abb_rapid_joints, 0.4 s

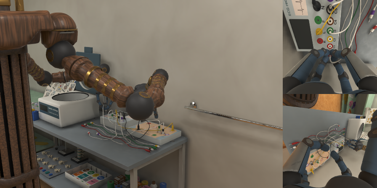R joints 86 68 -95 121 106 -72 -14, 516 -251 271, 1 71 -71, 71 49 50, 12, tips 0 -16 163, 146 0 157, 0 16 163, -146 0 157. L joints 43 56 -77 88 55 -99 82, 734 247 128, 0 0 -100, -71 -70 0, 5, tips 0 12 178, 11 -1 178, 1 -13 178, -14 0 178. Torso joints 432. Base. Camera -650 -1413 755, 71 66 -24, 68 -73 -1
T_ROB_R: MoveAbsJ [86.3,67.6,-94.9,120.9,106.0,-71.9,-14.0], vmax, fine, tool0;
T_ROB_R: g_MoveTo 12.1;
T_ROB_R: Set_thumb [0.0,-15.6,163.2];
T_ROB_R: Set_index [146.4,0.2,157.0];
T_ROB_R: Set_middle [0.2,16.1,163.3];
T_ROB_R: Set_ring [-145.8,-0.1,157.4];
T_ROB_L: MoveAbsJ [43.5,56.4,-77.1,87.7,55.5,-99.1,82.1], vmax, fine, tool0;
T_ROB_L: g_MoveTo 4.9;
T_ROB_L: Set_thumb [0.0,11.5,177.8];
T_ROB_L: Set_index [10.9,-0.9,178.4];
T_ROB_L: Set_middle [0.8,-13.0,178.3];
T_ROB_L: Set_ring [-13.9,-0.3,178.5];
Set_torso [431.6];
Set_base [0.0,0.0,0.0];

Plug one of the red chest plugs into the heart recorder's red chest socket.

T_ROB_R: g_MoveTo 12.2;
T_ROB_R: Set_thumb [0.0,-15.3,163.2];
T_ROB_R: Set_index [146.5,0.2,156.9];
T_ROB_R: Set_middle [0.2,16.2,163.3];
T_ROB_R: Set_ring [-145.3,-0.1,157.9];
T_ROB_L: MoveAbsJ [43.4,56.3,-77.2,87.7,55.3,-99.0,82.1], vmax, fine, tool0;
T_ROB_L: g_MoveTo 0.0;
T_ROB_L: Set_thumb [0.0,-22.9,149.4];
T_ROB_L: Set_index [-38.1,0.1,130.5];
T_ROB_L: Set_middle [0.4,35.0,132.3];
T_ROB_L: Set_ring [36.0,0.0,132.6];
